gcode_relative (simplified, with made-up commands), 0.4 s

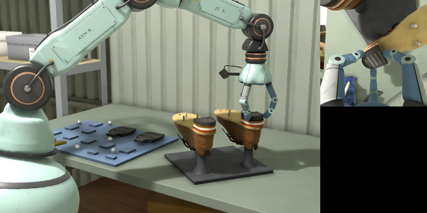R 450 -396 961, 0 0 -100, 100 -7 0, 51, tips 0 -33 146, 29 17 146, -30 17 146. Base. Camera -780 -982 1295, 78 59 -23, 60 -80 -1

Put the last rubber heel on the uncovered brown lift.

G91 G1 X-0.1 Y0.0 Z-2.4 A0.0 B0.0 C0.0 S36.6
M100 (index) 0.6 -1.4 0.0
